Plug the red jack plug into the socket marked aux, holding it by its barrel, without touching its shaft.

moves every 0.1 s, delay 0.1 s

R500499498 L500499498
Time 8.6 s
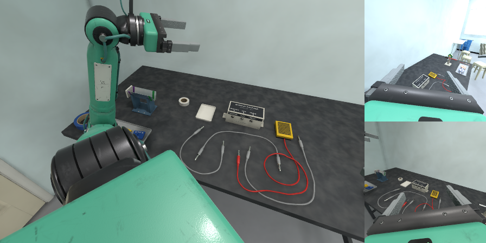C545 R599567291491518598596475513110e607632183 L505535371594516531528517406110e423614354

L503502498499500500500
L508508499496500500500
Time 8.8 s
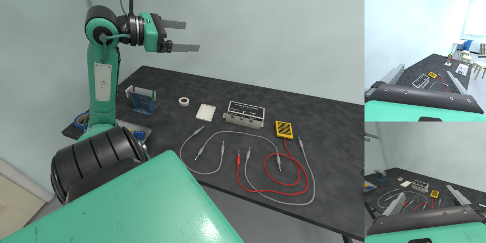C545 R599567290491518598596475514110e607632183 L505535371594516531528517406110e423614354

L517518499492499502500
L527528500488498503500
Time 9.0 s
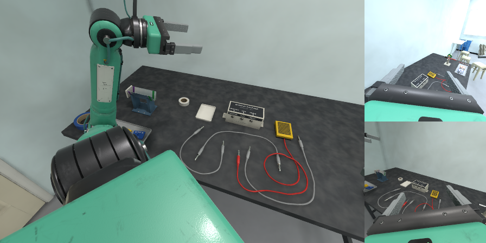C545 R599567290491518598596475514110e607632183 L509540371593518530529512405110e423615353

L534536499485497505500
L536540497484497507500
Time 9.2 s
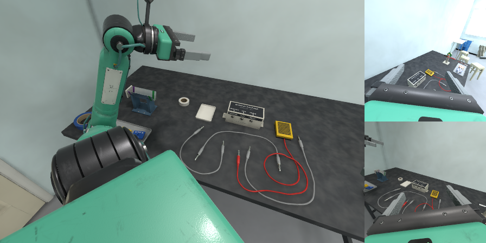C545 R599567290491518598596475514110e607632183 L514545371593523530530505405110e422615352

L536542496485496509500
L535543495486494511500
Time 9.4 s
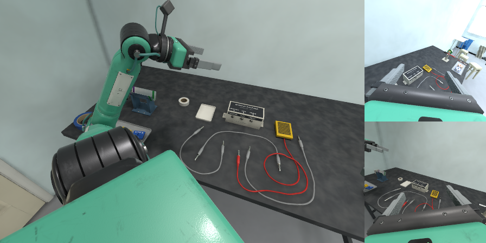C545 R599567290491518598596475514110e607632183 L522554371590531529532495405110e421614352

L532542494488493512500
L530541492490493513500
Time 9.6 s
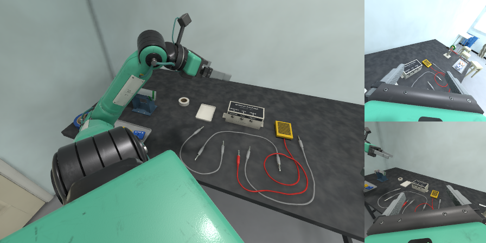C545 R599567290491518598596475514110e607632183 L530563371586542529537489408110e419610355

L527539490491492514500e496444527
L523535490493491514500e498426530
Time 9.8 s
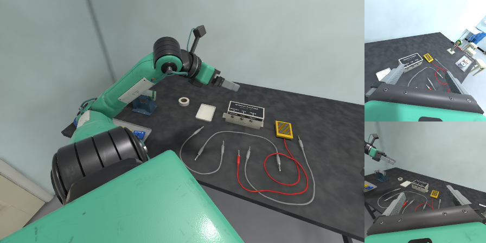C545 R599567290491518598596475513110e607632183 L536572369580552530543486411110e418602359

L516528491495492512500e502429525
L509520494497494509500e508455517
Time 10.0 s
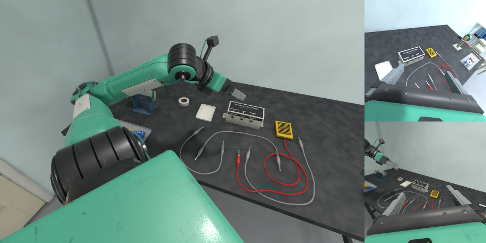C545 R599567290491518598596475513110e607632183 L541580367572561533550486415110e418587365

L506515496498495507490e517492513
L507516495498494507500e534524512
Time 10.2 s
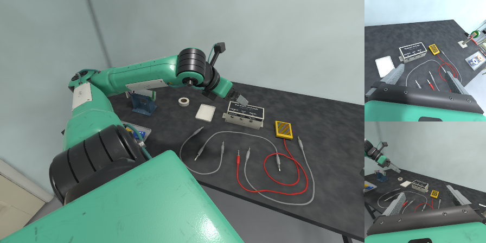C545 R599567290491518598596475513110e607632183 L542584366567566534554488417110e419577369

L510519493498493509489
L512524489497491511500
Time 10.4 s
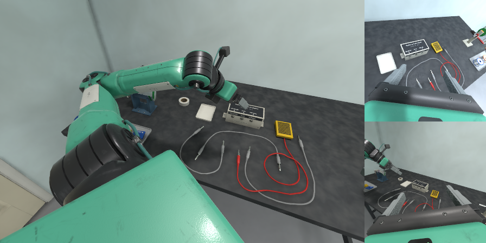C545 R599566290491518598596475513110e607632183 L544587365562570536559489420091e426580371

L513529486497489512490
L513532484498487513500
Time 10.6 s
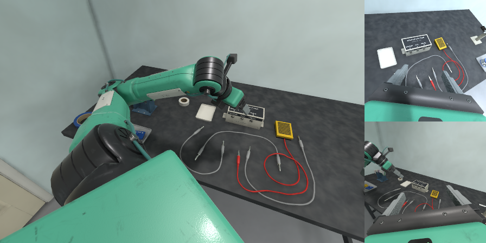C545 R599567290491518598596475513110e607632183 L548595362551577539567493426081e443593374

R499499498 L511533482498486513491e556520502
L510533481498485511500e547507503
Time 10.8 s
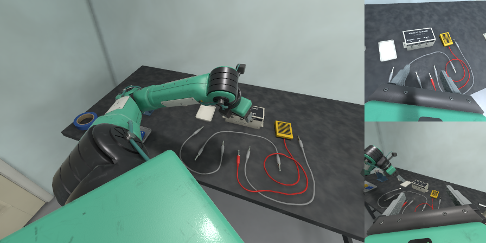C545 R599567290491518598596475513110e607632183 L550601360542581541573498431072e450597374

L509533480498484510490e542502503
L508536479496483508500e538501501
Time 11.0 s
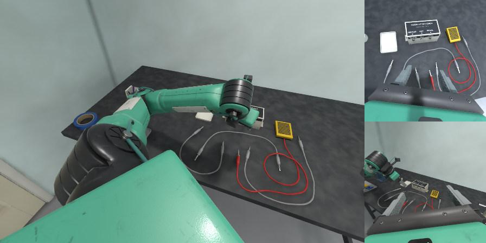C545 R599567290491518598596475513110e607632183 L552610355528585545582504442062e464599375

L508538477495483506490e533499500
L508540476494483503500e527498500
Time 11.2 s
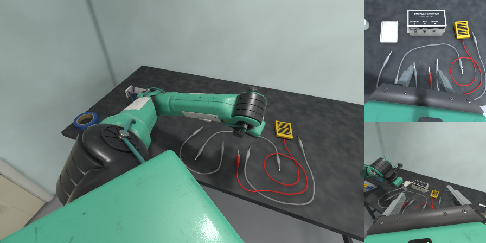C545 R599567290491518598596475513110e606632183 L554616352520587545587505450052e468599375

L508539476493484500500e521496500
L506532480493488498500e513495501
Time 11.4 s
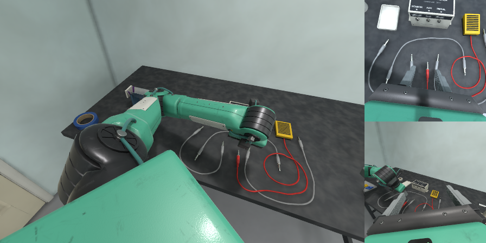C545 R599567290491518598596475513110e606632183 L556625347513589543592505461052e474598375

L503522485494492498500e506494502
L502512491496496498500e502496502
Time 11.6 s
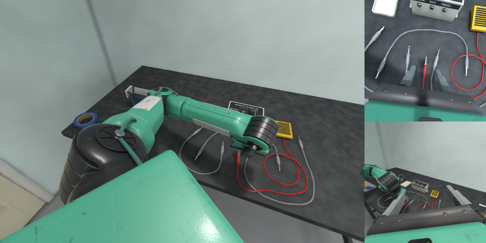C545 R599567290491518598596475513110e606632183 L557631343511591540595502469052e477597375

hold
L499500499499500500500
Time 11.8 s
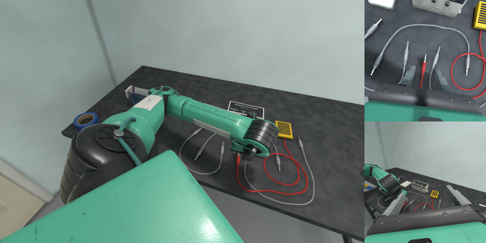C545 R599567290491518598596475514110e606632183 L558634342511592538596500471052e478596376

hold
L500499500500500500492
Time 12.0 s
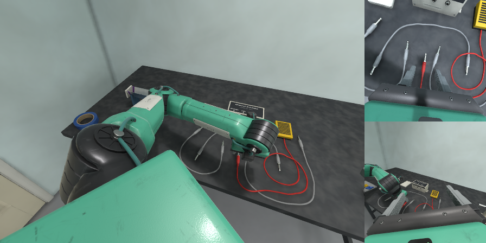C545 R599566290491518598596475514110e607632183 L557634342511592538596500471052e477596376

L500502500
L499507500500500500485e499497501
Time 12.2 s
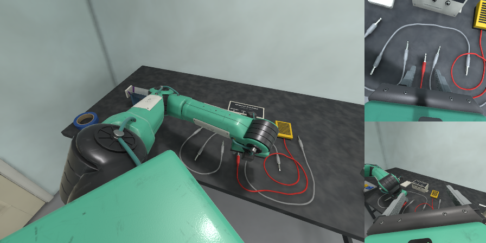C545 R599566290491518598596475514110e607632183 L558634342511592538596500471043e477596376

L498515501e496498501
L498521502500499500492
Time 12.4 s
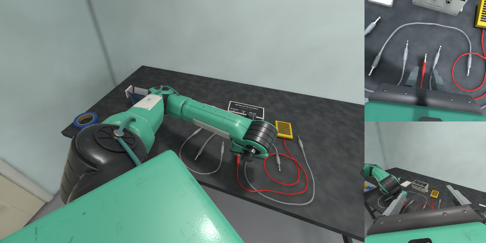C545 R599567290491518598596475514110e607632183 L557636342511592538596500471035e477596376

L499522503
L500519502
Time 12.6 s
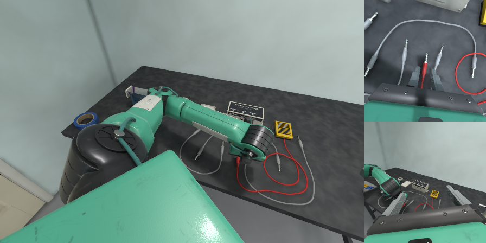C545 R599567290491518598596475514110e606632183 L557641343511592538596500472027e476597376

L500515502
L499510501
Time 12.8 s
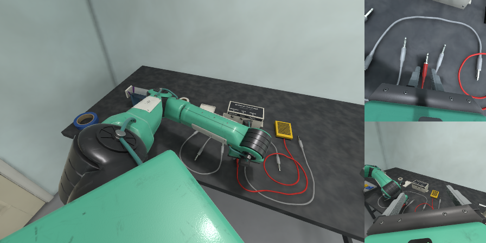C545 R599567290491518598596475514110e606632183 L557645343511592538596500472027e475598375

L499506500
hold
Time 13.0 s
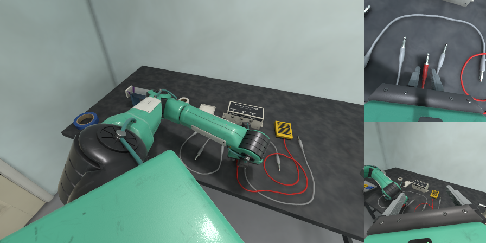C545 R599567290491518598596475514110e606632183 L557647344511592538596500472027e474599375

hold
L500499499499500499494
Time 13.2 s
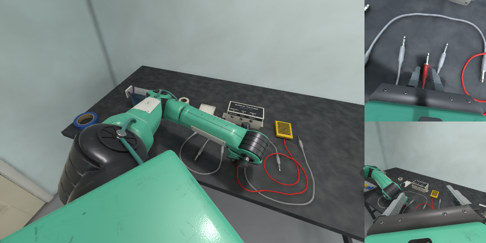C545 R599567290491518598596475514110e606632183 L557648344511592538596500472027e474599375

hold
L499499499500500500500
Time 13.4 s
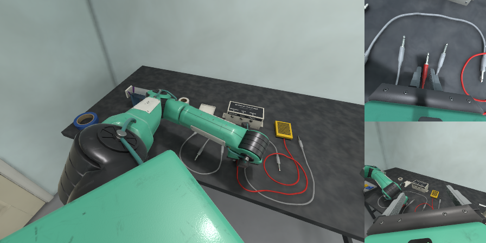C545 R599567290491518598596475514110e606632183 L557648344511592537596499472021e474599375

L499499499501500500479
hold
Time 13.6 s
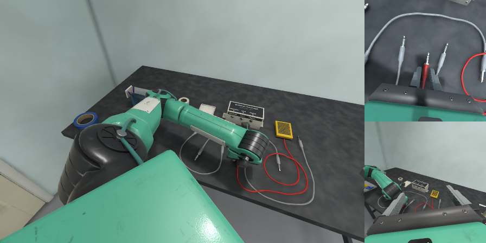C545 R599567290491518598596475514110e606632183 L557648344511592537596500472011e474599375

L500499499500500500500
hold
hold
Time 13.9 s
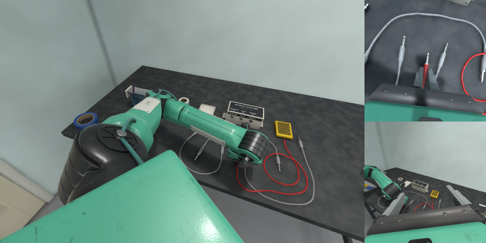C545 R599567290491518598596475514110e606632183 L557648344511592537596500472011e474599375

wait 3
L499498499
hold
hold
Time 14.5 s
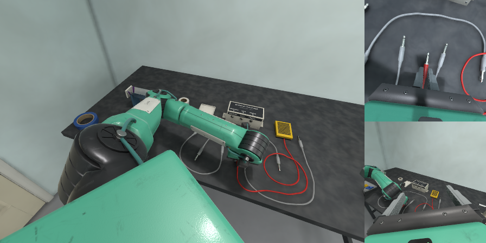C545 R599567290491518598596475514110e606632183 L557647344511592537596500472011e474599375

hold
L500493501
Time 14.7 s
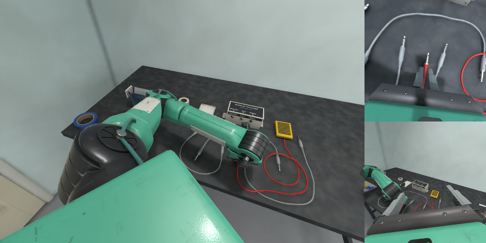C545 R599567290491518598596475514110e606632183 L557647344511592537596500472011e474599375

L501486505
L503480514
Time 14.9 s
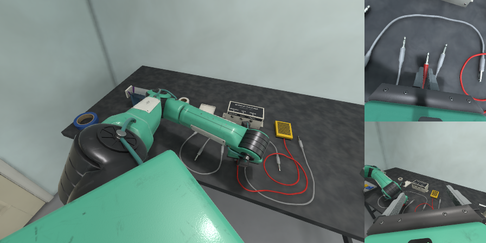C545 R599567290491518598596475514110e606632183 L557646344511592537596500472011e474599375

L505478523500502500500
L508483534500503500500
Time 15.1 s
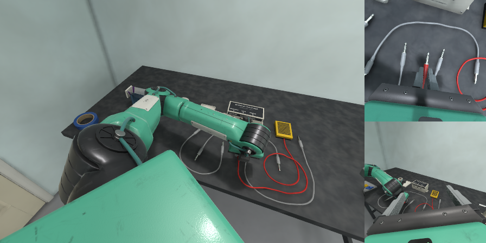C545 R599567290491518598596475514110e606632183 L559640350512592537596500471011e472595377

L509491541500503500500
L510497544500503500500
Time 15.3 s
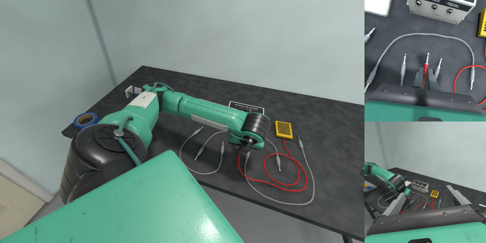C545 R599567290491518598596475514110e606632183 L560638356512592537595500469011e471593377

L510499544
L510500540500502499500
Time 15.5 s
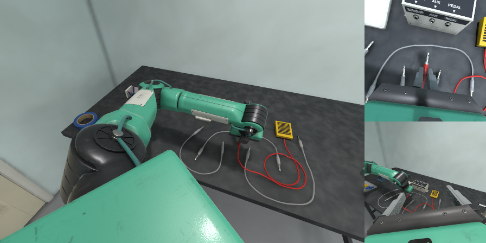C545 R599567290491518598596475514110e606632183 L562638365512592536594500467011e469591378

L509499534501502499500
L508499525e502494502
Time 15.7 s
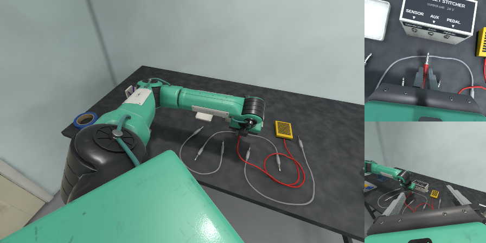C545 R599567290491518598596475514110e606632183 L564639374513592536594500466011e467590378

L506498517501501500500
L503498508
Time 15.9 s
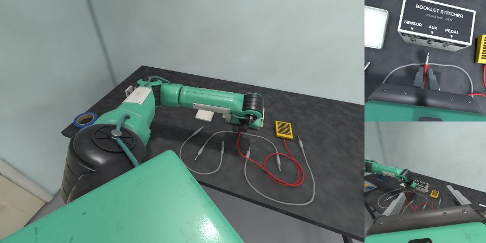C545 R599567290491518598596475514110e607632183 L566639379514592537594500465011e467588379

hold
L499499499
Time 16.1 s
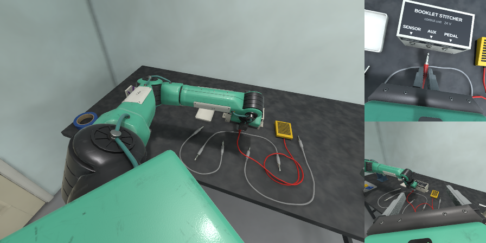C545 R599567290491518598596475514110e606632183 L566638380514592537594500465011e468588379

L499499499
L500499500
L501499503
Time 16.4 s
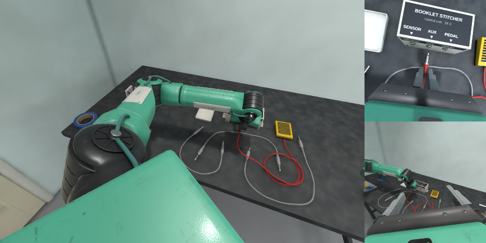C545 R599567290491518598596475514110e607632183 L566638380514592537594500465011e468588379

L502499506499499500500
L502499507
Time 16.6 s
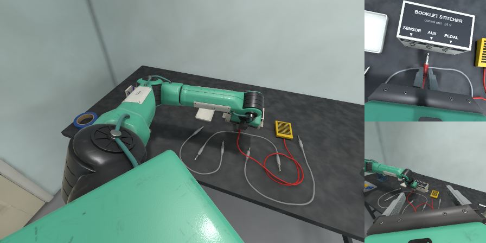C545 R599567290491518598596475514110e607632183 L567639381514592536594500465011e468588379

L502499507
L502499507
